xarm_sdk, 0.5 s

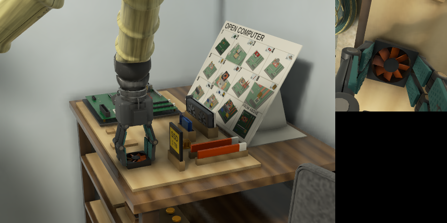R 548 -303 33, 0 0 -100, 89 -46 0, 59. Camera -215 -1077 544, 71 62 -35, 66 -76 -1
arm.set_servo_cartesian([548.2, -302.7, 33.2, -179.9, -0.2, 62.4])
arm.set_gripper_position(448)

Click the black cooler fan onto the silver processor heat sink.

arm.set_servo_cartesian([597.1, -258.5, 67.7, -179.9, -0.2, 62.4])
arm.set_gripper_position(375)
